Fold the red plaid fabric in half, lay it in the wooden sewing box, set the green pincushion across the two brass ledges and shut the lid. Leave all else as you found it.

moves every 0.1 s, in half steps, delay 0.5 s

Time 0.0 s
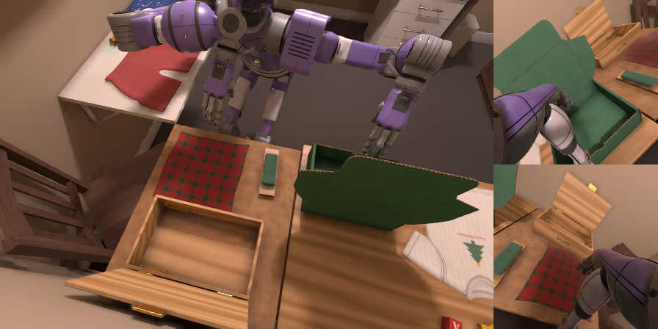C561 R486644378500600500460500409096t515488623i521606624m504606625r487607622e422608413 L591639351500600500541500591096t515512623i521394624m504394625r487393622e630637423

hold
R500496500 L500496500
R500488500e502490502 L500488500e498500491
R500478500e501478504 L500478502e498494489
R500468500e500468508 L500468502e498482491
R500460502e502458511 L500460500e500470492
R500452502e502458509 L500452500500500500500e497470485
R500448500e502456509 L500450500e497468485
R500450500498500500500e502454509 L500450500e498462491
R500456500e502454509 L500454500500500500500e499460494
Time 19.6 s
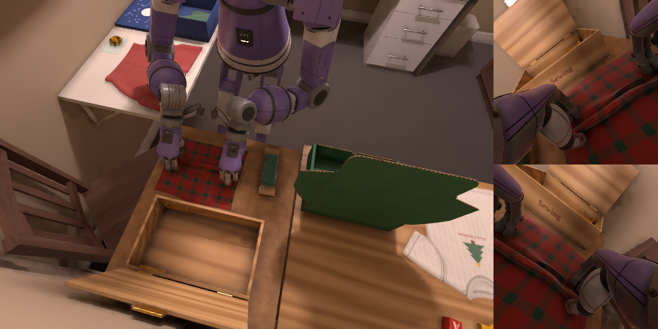C561 R447683352500600499478499402023t515524625i521565625m504560625r488552622e426648446 L490683342500600499522501597028t515472624i521428625m504429625r488448622e558652405

Rm500494499 Lt501494498i500503499m500501500r500484500
Rt501508499i500497500m500498499r500506500 Lt501488496i500507499m500504499r500483500
Rt501514497i500494498m500498498 L501504498t502482494i500510498m500506499
Rt502519495i500491497m500497497 Lt501484495
Rm500497498r500501500 Lt501491497
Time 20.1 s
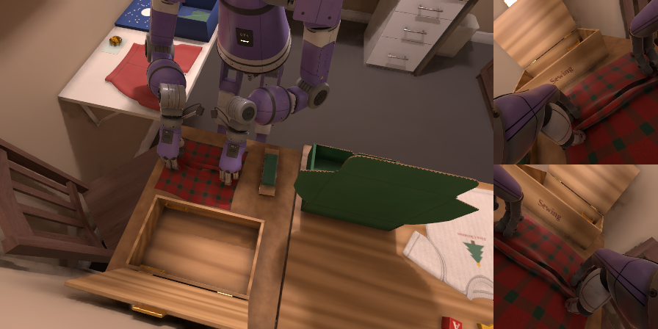C561 R447683352500600499478499402018t515526624i521565625m504553626r488547622e426648446 L490683343500600500522500597025t515469625i521428625m504429625r488453622e558652405

Li500503500m500502500
Ri499497500 Lr500501500
Rm501495499r500499500 Lt500497499m500502500
Lt500496499i500503499r500502500
Rt500509497i500496499m501494498r500498500 Li500504499
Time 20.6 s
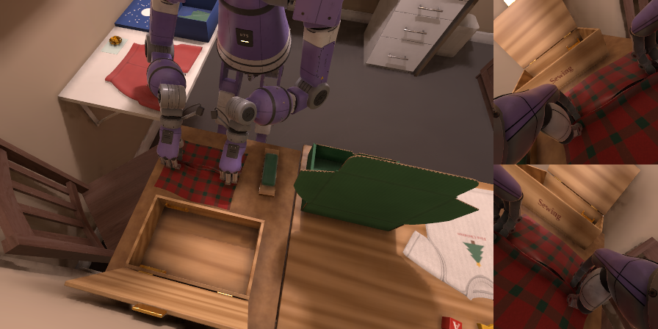C561 R447683352500600499478499402003t516536623i521559623m504549624r488552622e426648446 L490684342500600500522500597002t516453620i521437624m504434624r488436622e559652405

Lm500501500r500502500
Rt499510497 Lm500502500
Ri500496499 Lt500496499i500505499
hold
Rm500494498r500499500 Lt500495498r500501500
Lt500494498i499506499m500502500
Rm501493498 Li499506498m500502499r500501500
Rt499511497i500495499 Lr500501500
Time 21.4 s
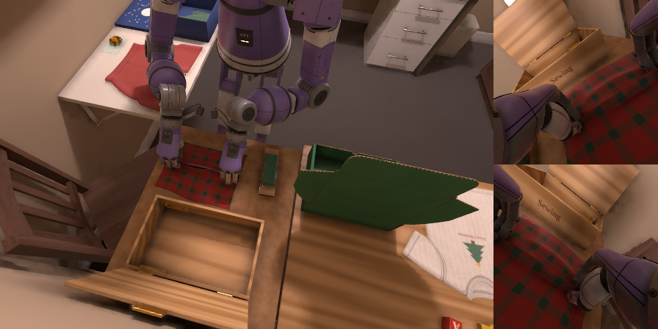C561 R447683352500600499478499402000t517539622i521557624m504549625r488550622e426648446 L490683342500600500522500597000t516451621i521438624m504438624r488439622e559652405

Lt500493497i500507498r500502500
Ri500495498r500499500
Rt499512496i500494498r500498500
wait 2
L500502500
R500496502 L500494500
R500482502 L500478500
R500470500m500493496 L500466498
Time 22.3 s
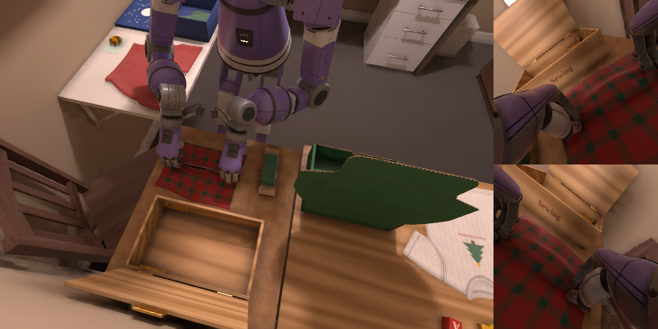C561 R447683352500600499478499402000t518539623i521557625m504548626r488547622e426648446 L490683343500600500522500597000t516451621i521438625m504439624r488442622e559652405

R500462500t499512496 L500462500
R500470500i499494498 L500472500
R500486500 L500486500
hold
hold
hold
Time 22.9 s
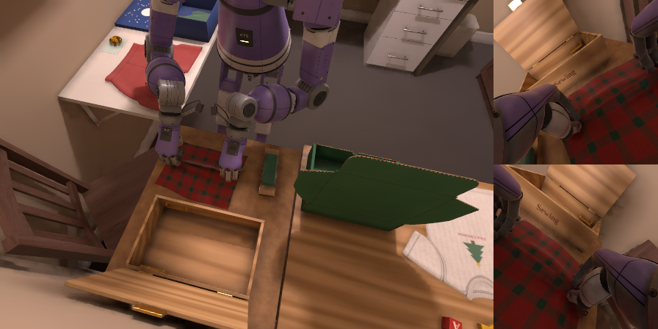C561 R447679352500600499478499402000t518539623i521556625m504548626r488547622e425648445 L490678342500600500522500598000t516451621i521438625m504439624r488442622e558652404

L498500500e516494480
Le536484446
Le546476425
Le544468419
Le540462418
Le532458420
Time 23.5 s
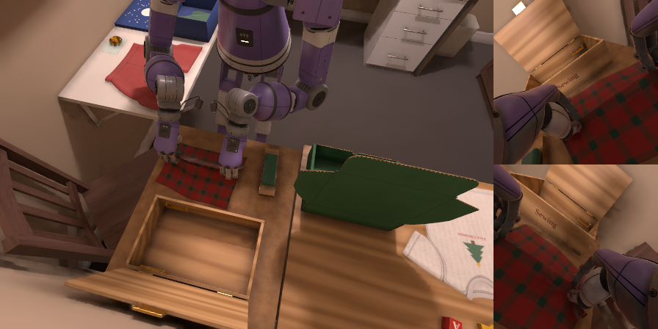C561 R447676352500600499478499402000t518540623i521557625m503548626r488547622e425648444 L490676342500600500522500598000t516451621i521438625m504439624r488442622e557652403

Le526454422
Le519452425
Le514448429
Le509446434
Le503444436
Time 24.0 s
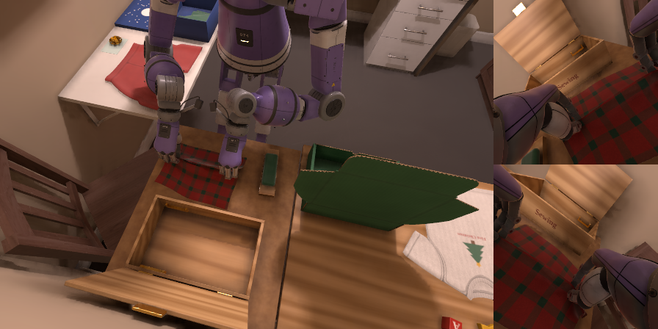C561 R447676352500600499478499402000t518540623i521557625m503548626r488547622e425647444 L490675343500600499522501598000t516451621i521438625m504439624r488442622e567645385

Le497440437
L500500500e492438440
Le486436444
Le481438449
Le476436452
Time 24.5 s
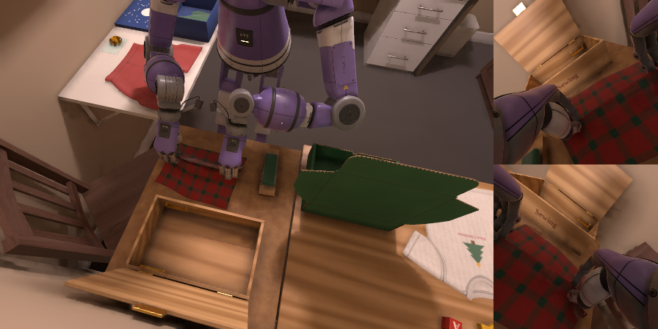C561 R447676352500600499478499402000t518540623i521557625m503548626r488547622e425647444 L490676343500600499522501598000t516451621i521438625m504439624r488442622e571632366

R500498500 L500498500e473434455
R500484502504502499500e493498487 L500484500502500500500e482446467
R500464502506502499500 L500464502506500499500e495460481
R501444504508502498500 L501446504508502498500e505466488
R501432506510502498500 L501432504510502498500e509462487
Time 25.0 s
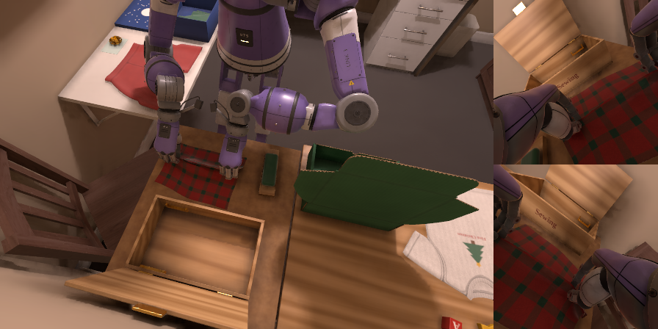C561 R447676352500600499478499402000t518540623i521557625m503548626r488547622e425648444 L490676343500600499522501598000t516451621i521438625m504439624r488442622e569616350

R502430508510502498500 L501430506510502498500e507462488
R502432510508500498500 L502432508508502498500e503462489
R502430510508500498500 L500430510506500499500e499452486
R504432509508500498500 L502432510506500499500e497450486
R504440507e461472440 L502442508506500499500
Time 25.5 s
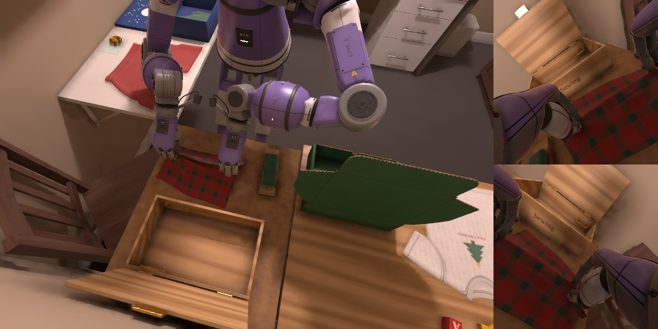C561 R447669353501600503477503403000t518540623i521557625m503548626r488547622e424647440 L490669343501600502523498597000t516451621i521438625m504439624r488442622e566603343

R503452505504500499500e404436443 L501456506506500499500
R499472504504500499500e414438461 L499472504
R497492503e464472486 L499490502501500498500
hold
hold
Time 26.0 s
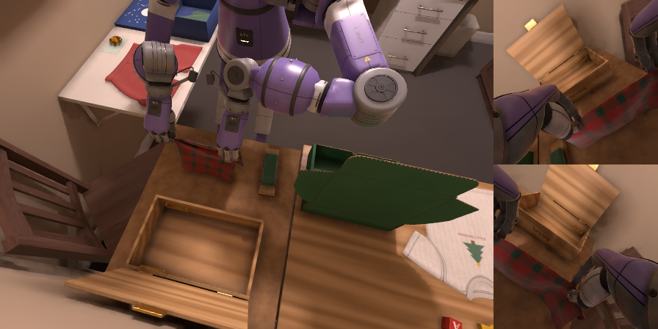C561 R448650356503599510476510403000t518540623i521557625m503548626r488547622e424647425 L490650346502600509523491597000t516451621i521438625m504439624r488442622e566591339

hold
hold
hold
hold
hold
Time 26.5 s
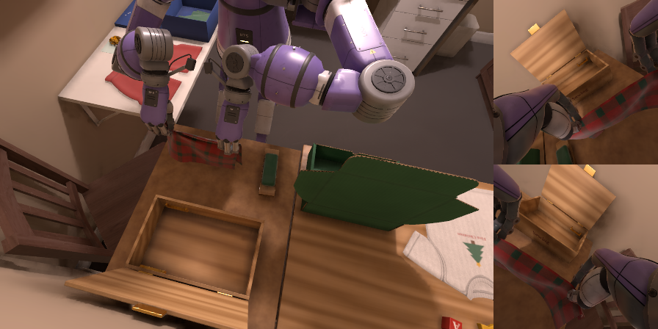C561 R448643357503599512476512404000t518540623i521556625m503548626r488547622e410637418 L491644347503599511523488597000t516451621i521438625m504439624r488442622e566587338

hold
hold
hold
hold
hold
